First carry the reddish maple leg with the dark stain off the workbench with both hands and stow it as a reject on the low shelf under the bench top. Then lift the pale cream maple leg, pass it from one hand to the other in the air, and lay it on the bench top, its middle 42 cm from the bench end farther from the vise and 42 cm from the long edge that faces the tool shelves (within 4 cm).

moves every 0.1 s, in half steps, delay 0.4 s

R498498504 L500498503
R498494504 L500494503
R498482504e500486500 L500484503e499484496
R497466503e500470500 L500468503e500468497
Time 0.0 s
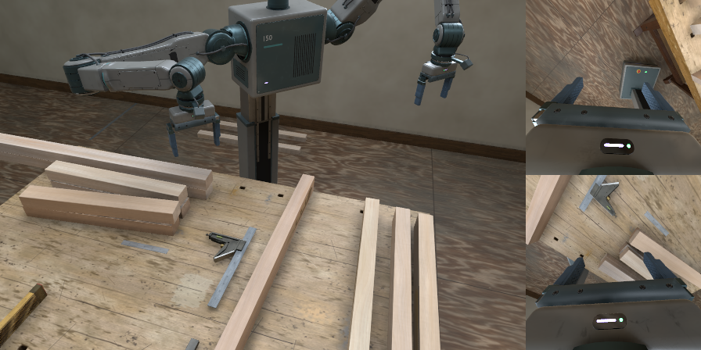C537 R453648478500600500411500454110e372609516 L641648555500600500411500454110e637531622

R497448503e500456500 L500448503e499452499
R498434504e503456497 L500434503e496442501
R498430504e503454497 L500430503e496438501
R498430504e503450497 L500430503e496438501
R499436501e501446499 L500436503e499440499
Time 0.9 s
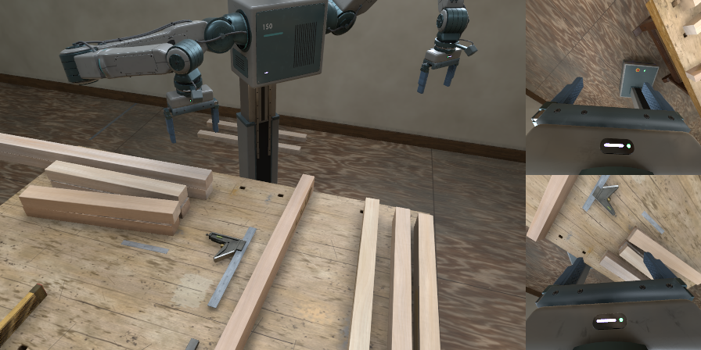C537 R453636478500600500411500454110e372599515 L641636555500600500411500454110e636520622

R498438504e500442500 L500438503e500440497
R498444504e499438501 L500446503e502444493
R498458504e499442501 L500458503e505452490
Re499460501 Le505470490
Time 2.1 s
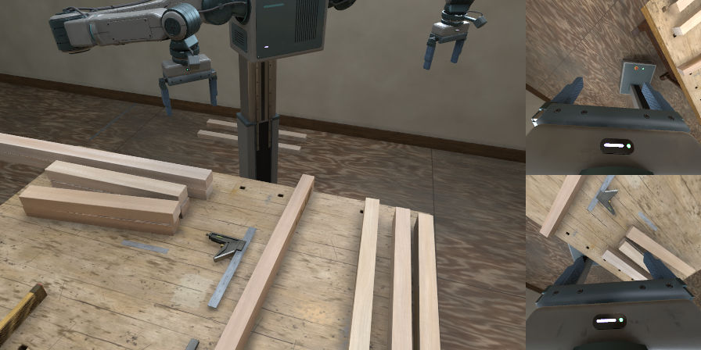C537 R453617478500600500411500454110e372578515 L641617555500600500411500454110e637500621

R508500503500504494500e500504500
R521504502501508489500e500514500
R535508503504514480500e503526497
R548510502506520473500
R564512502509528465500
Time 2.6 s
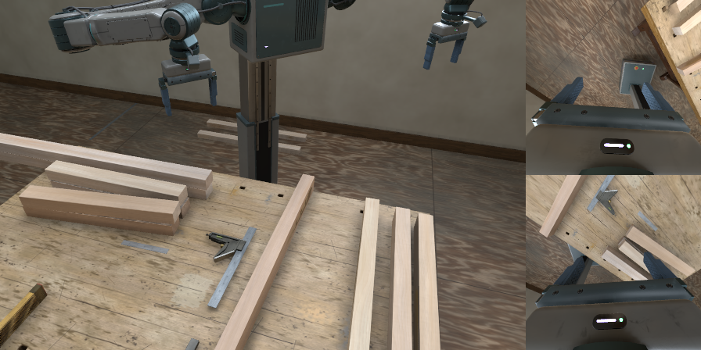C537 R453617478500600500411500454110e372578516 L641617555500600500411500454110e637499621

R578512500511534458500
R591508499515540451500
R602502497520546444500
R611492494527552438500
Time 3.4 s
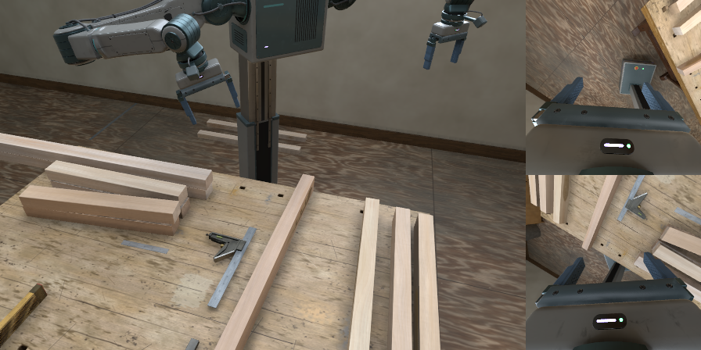C537 R473620477537593505409537483110e374589515 L641617555500600500411500454110e637499621

R604434457572572413500
R589424444582574409500
R570418428593574406500
R545416413601570400500
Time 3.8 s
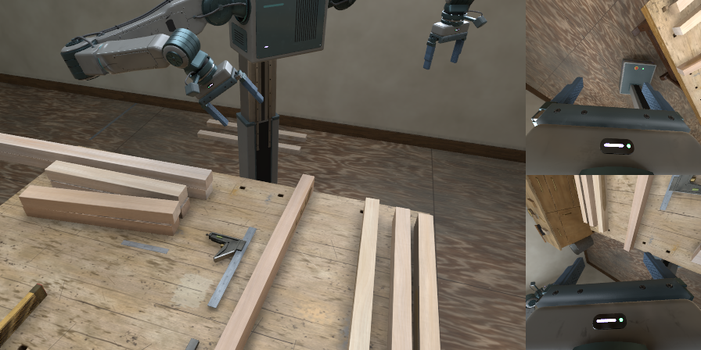C537 R489617475567574506426565518110e375597515 L641617555500600500411500454110e637499621

R521422398609566396500
R492434383613564392500
R464454374615560388500
R434476368615558383500
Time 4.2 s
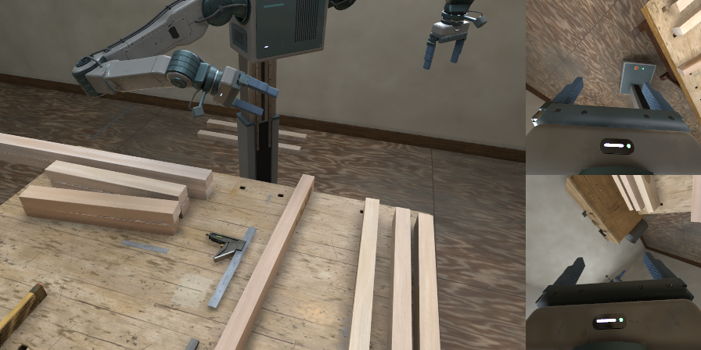C537 R504607467594534496477570568110e379611517 L641617555500600500411500454110e637499621

R409504367615556377500
R386534368614554373500
R369564373609552367500
R359592382602554362500
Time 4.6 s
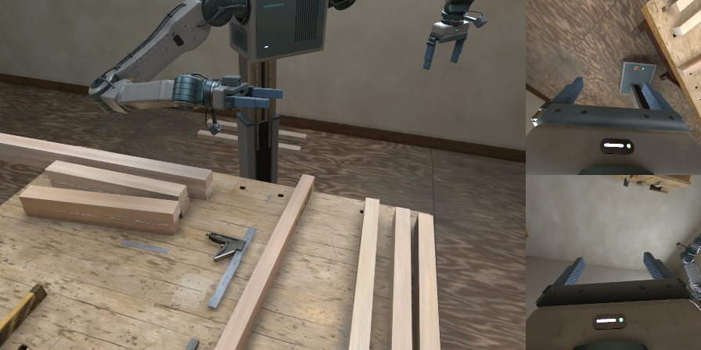C537 R506596450594489468533516593110e385626521 L641617555500600500411500454110e637499621

R354618392595556357500
R357642405589558354500
R371666417584562351500
R397688431578566351500
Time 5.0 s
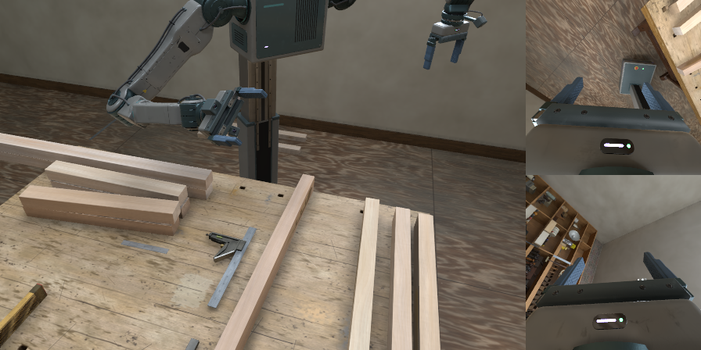C537 R491598429562467429541436565110e393640528 L641617555500600500411500454110e637500621

R430706447574568352500
R474714462571570361500
R515710478567568372500
R554694494562564387500
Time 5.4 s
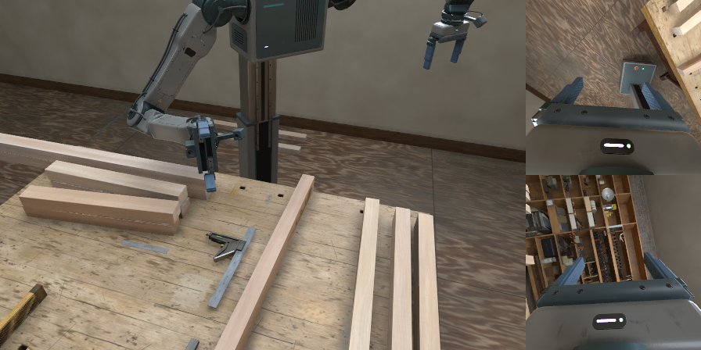C537 R469618413513480403486403518110e405653533 L641617555500600500411500454110e637499621

R583674511559558404500
R602650524555550418500
R613626533552544432500
R617604537548538443500
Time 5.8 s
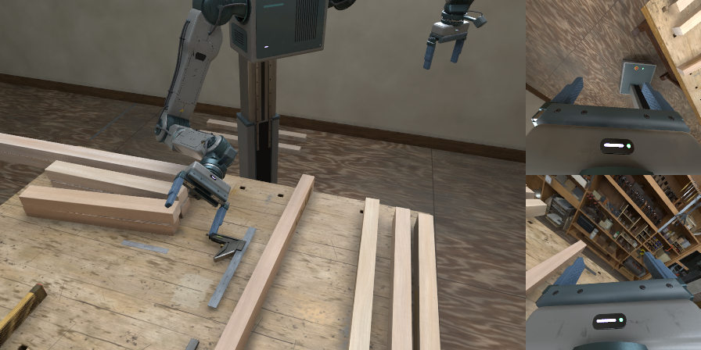C537 R461651405477523405422437503110e427664530 L641617555500600500411500454110e637499621

R613584538542532454500
R603566539536526462500
R589548536530522470500
R572534532525516477500
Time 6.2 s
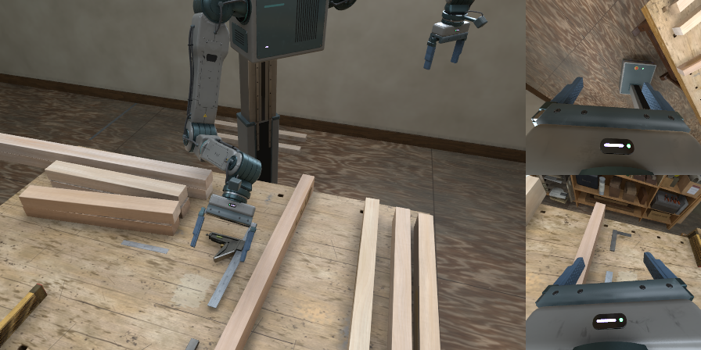C537 R475677406473562426404478517110e449667525 L641617555500600500411500454110e637499622

R554522524519512483500
R533512516
R517506509506504495500
hold
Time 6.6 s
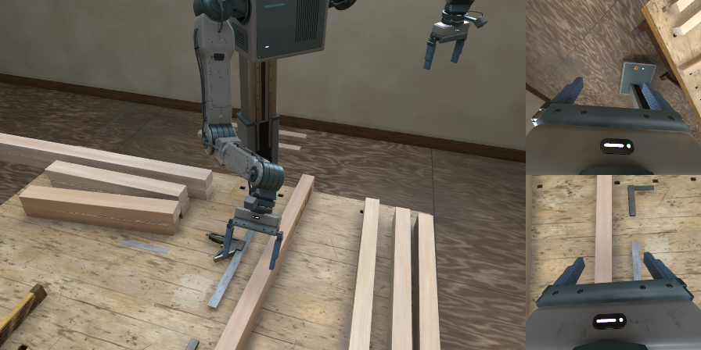C537 R492689412479581445405496530110e464665521 L641617555500600500411500454110e637500622

hold
hold
hold
hold
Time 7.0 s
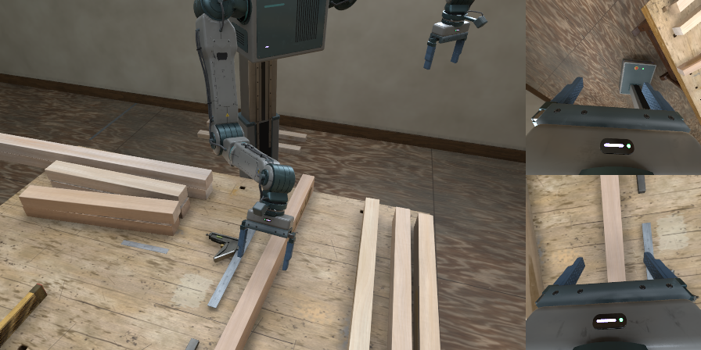C537 R499692415483587453406500535110e469664520 L641617556500600500411500454110e637500622

R497494503
hold
hold
R496496501
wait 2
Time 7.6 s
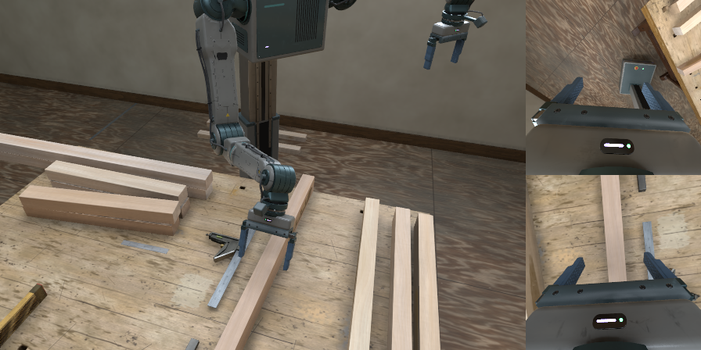C537 R499692415483587454406500535110e470664520 L641617555500600500411500454110e637500622

hold
R494508497500500500474 L500504508499504501470
R491520490 L502512514498508504500
R486542478 L506528527498518507500
R483558469 L511542539495526510500
R482574462 L512558549494534511500
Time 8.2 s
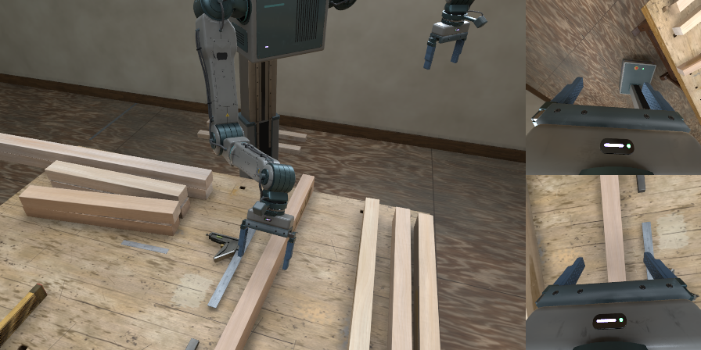C537 R499692415483587454406500535110e469664520 L641617555500600500411500454110e637500622

R482578459 L512570552492538512500
R485574462 L507578553489538512500
R485566465500500500460 L502582550489538512500
R487552474500500500460 L495584545487538509500
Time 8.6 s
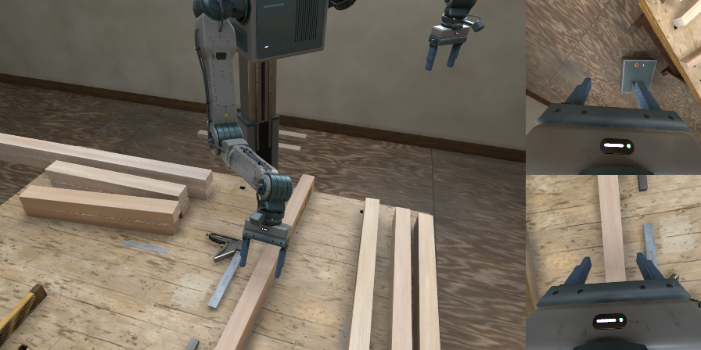C537 R497699411483587454406500535084e469664519 L642622559496600499407496463080e642506627

R488536481500500500460 L490586539485538508500
R493520490499500499460 L483586535484536506500
R493518493500500500490 L480588529484534506500
R493518493500500500490 L474590519484532503500e496706582
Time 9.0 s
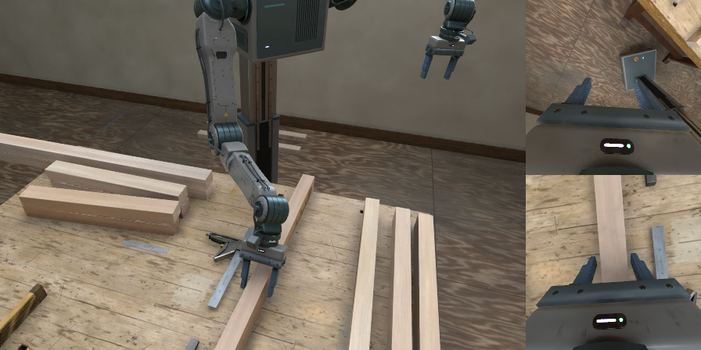C537 R494712405482587454406499535045e469661514 L644636568487599494402487486080e658534648

R493518493500500500490 L467590508484532503500e484676566
L462588505484530501500e487592533
L460582504483526499500e483588529
L455580501485524498500e461630543
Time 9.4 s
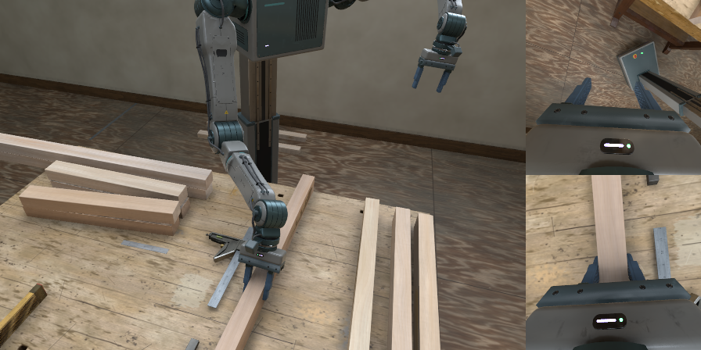C537 R494712404483587454406500535043e469660512 L642648574483598489402483504080e661556660

L449580495482522498500e439680552
R496518498 L442580490482522498500
R500518506 L440576487483520496500
R507518520501504499500 L436572483485520495500
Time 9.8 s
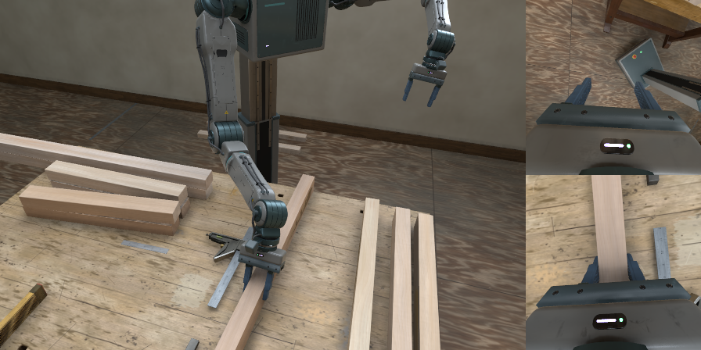C537 R494712404483587454406500535043e469660512 L637662576480596483404483521080e659578668

R516518542 L432566481485518495500
R531518569501508499500 L429558478485516495500
R542516597501512499500 L427550479485514495500
R554512619503514500500 L426542481486512494500
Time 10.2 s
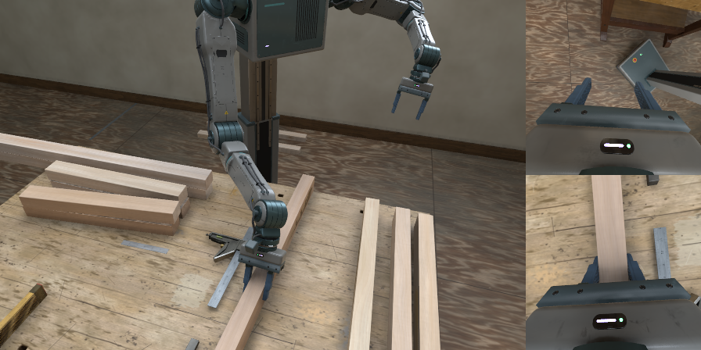C537 R494712404483587453406500535043e469660513 L628676574478594475407488535080e644614677

R556506627504516499500 L424532482486510494500
R557502626504518499500 L422524479488508495500
R553500622503518500500 L419520473490506495500
R549498614503518500500 L414520467492506497500
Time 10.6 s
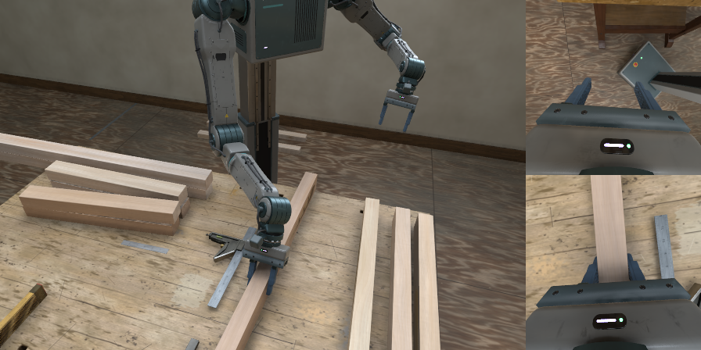C537 R498714411482586453407500536043e470664519 L618684570478593471410493543080e631632678

R548496610501516499500 L411522464493504495500
R545494600501514499500 L410528466494504497500
R539494588500512500500 L410532466496504498500
R532492571501510499500 L412534469
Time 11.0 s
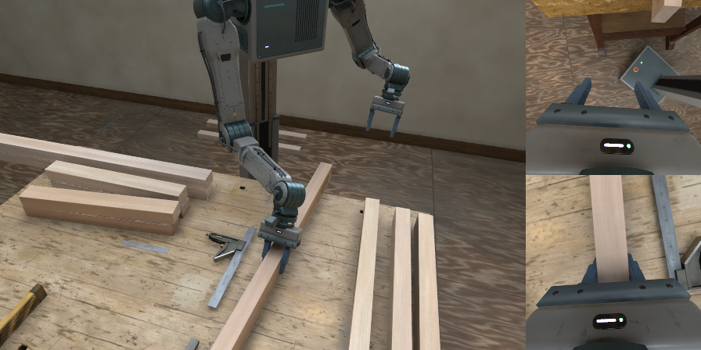C537 R506715430479587455409500542043e475670533 L606689567480592465412498547080e610651676

R523490552501508499500 L417532470
R513490532 L426524475
R508490517 L437516478500502503500
L454508485
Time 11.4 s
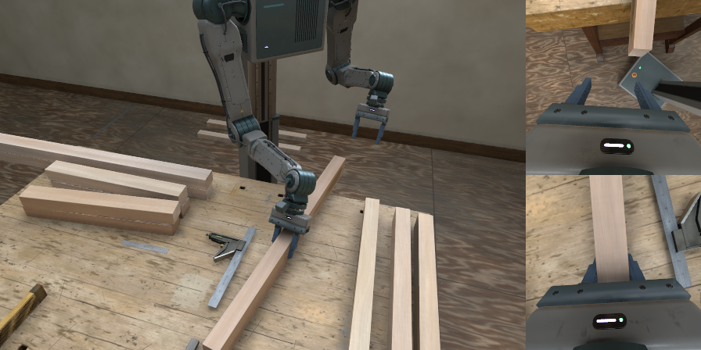C537 R513715444476587456412500547043e482672547 L592694561480591463413501549080e581666667

L468502491
hold
L492498500
hold
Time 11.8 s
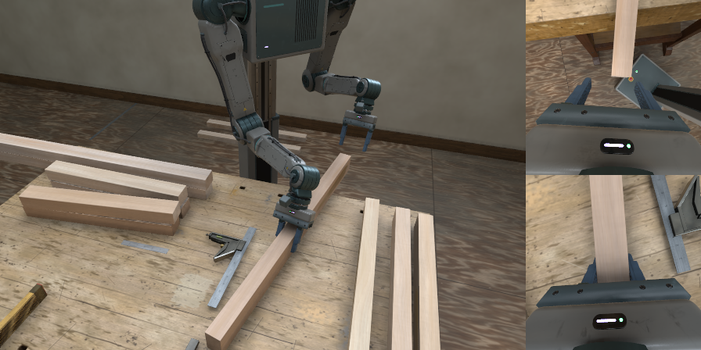C537 R515715449475587457413500549043e485672552 L580698556479591463413500550080e551671655

hold
hold
hold
hold
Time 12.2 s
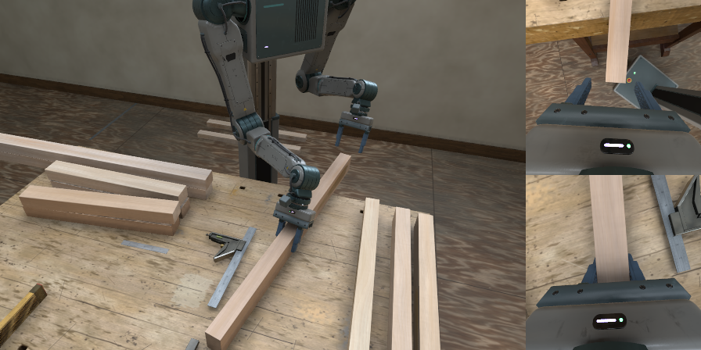C537 R515715449475587457413500549043e485672552 L577698556478591463414500550080e547671653

L500496506
L500496508
hold
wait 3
L493500495499498501500
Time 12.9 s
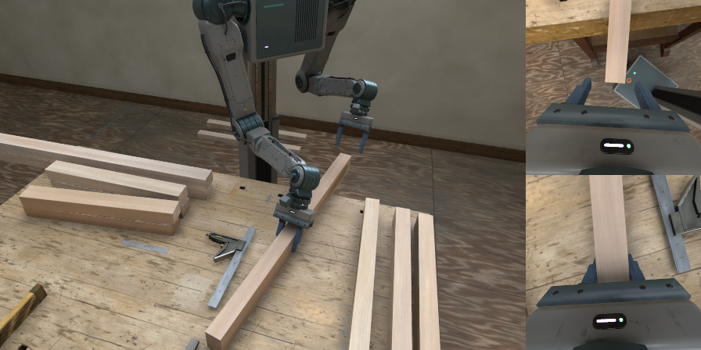C537 R515715449475587457413500549043e485672552 L577698556478591463414500550080e547671653

L486506488497498503500
L479522476494498503500
L472538469494498503500
L472552466494500503500
L473560468
L480560472
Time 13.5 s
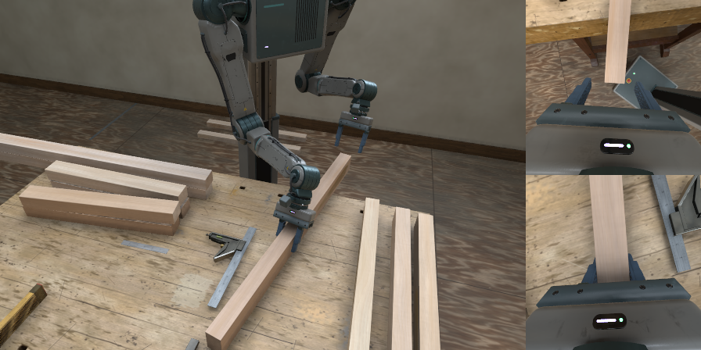C537 R515715449476587457413500549043e485672552 L577698555478590463413499550080e546671653

L483554475
L487542482
L491528490
L496516496
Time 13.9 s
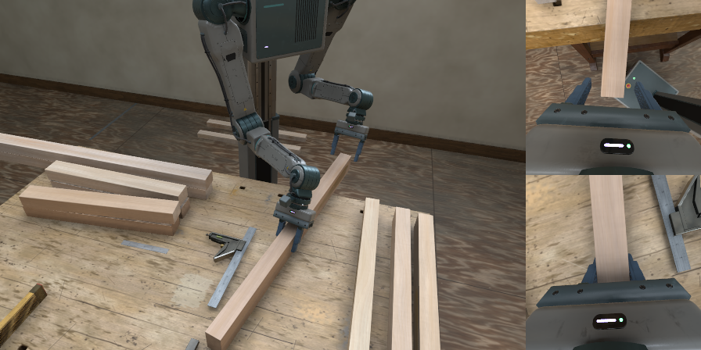C537 R515715449476587457413500549043e485672552 L572707549477589460413499550080e537670647

hold
hold
L500498503500500500460
L500496503500500500460
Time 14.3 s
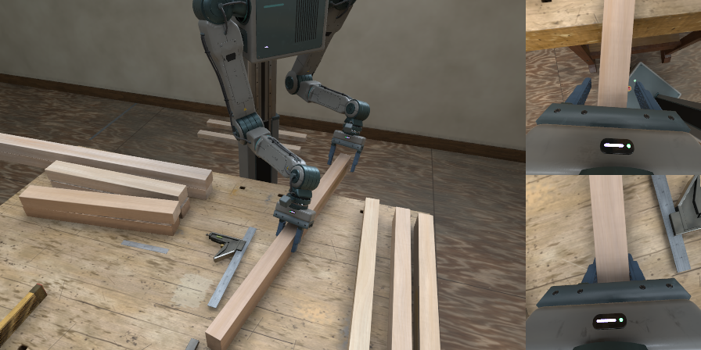C537 R515715449476587457413500549043e485672552 L570713546477589460413499550080e535670645

L498496504500500500460
hold
L498498504500500500460
L500498503500500500460
L500498503500500500490
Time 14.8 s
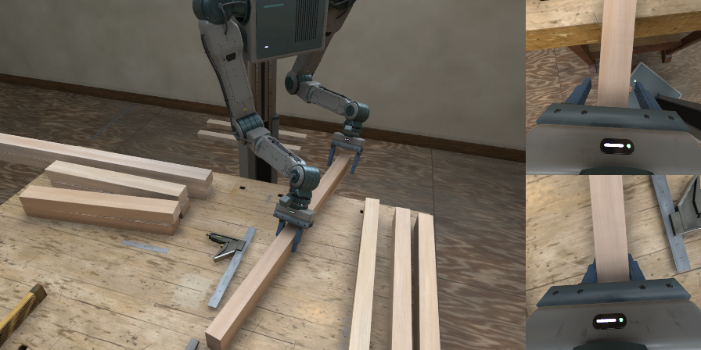C537 R515715449476587457413500550043e485672552 L570714546477589460413499550080e535670645

L500498503500500500490
L498496504499500501490
R501486504 L498490504
R500482506 L500484506
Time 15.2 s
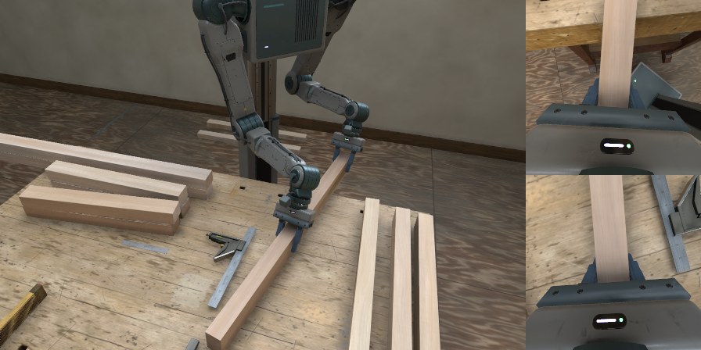C537 R515715449475587457413500549043e485672552 L570714546477589460413500550043e535670645

R492468515 L501472513499502501500
R481456530497506500500 L502466520497506503500
R464444549496512501500 L501464528494512503500
R446440568493516501500 L500466535493516504500
R428438581491522502500 L498470537493522504500
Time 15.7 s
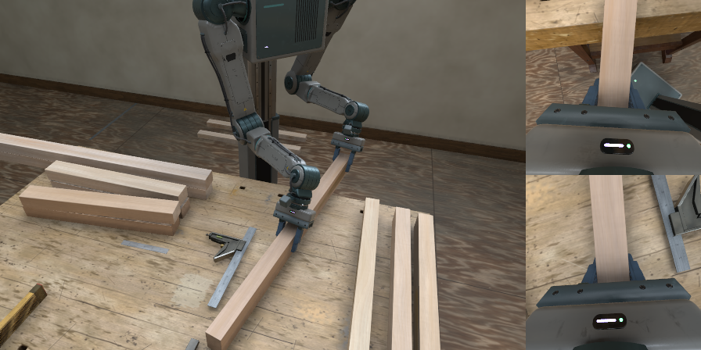C537 R515715449475587457413500549043e485672552 L570714546477589460413500549043e535670645

R415438591490524504500 L494472535491526505500
R406438593491528505500 L490476531491528505500
R402440594491528505500 L486480526491528505500
R402436597491528505500 L483482520493530507500
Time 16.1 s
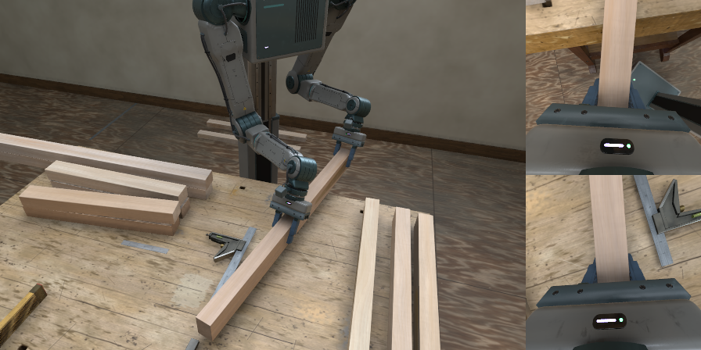C537 R511709454473587458415500553043e484673557 L571709548475588460415500553043e537670648

R402438600491530505500 L482484519493530507500
R403440601493530507500 L479486516493530507500
R403446604493530507500 L478488514493530507500
R403450604493530507500 L474492510494532505500
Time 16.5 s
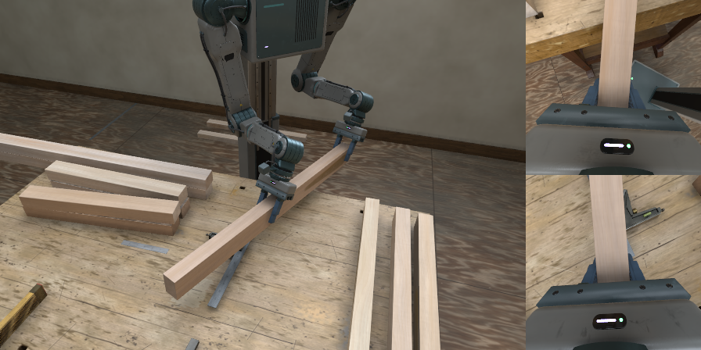C537 R498701468466584458424501564043e479675571 L570706553468586461424501564043e543670653

R403452607493532507500 L470496508495532507500
R403458607494532508500 L464500505495532507500
R404462611494532508500 L463504504497532508500
R406466614495534510500 L462508502497534508500
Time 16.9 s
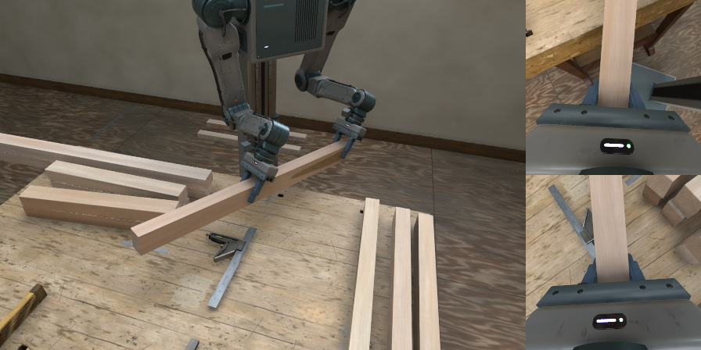C537 R483693483456581461435501576043e473675584 L567704555458583463435501576043e547670655

R411470619497534508500 L462512502498534510500
R416476622498534510500 L459518502498534510500
R420484626500536508500 L459524502501536510500
R426498629501536510500 L462534502502536509500
